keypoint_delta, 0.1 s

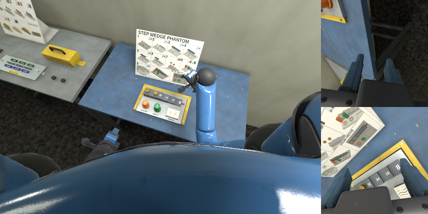R 159 617 421, -6 88 47, 65 40 -65, 91. L -242 694 155, -7 79 60, -51 49 -70, 40. Base. Head -7 66. Camera 821, 0 91 41, 100 0 0

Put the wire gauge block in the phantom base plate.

done
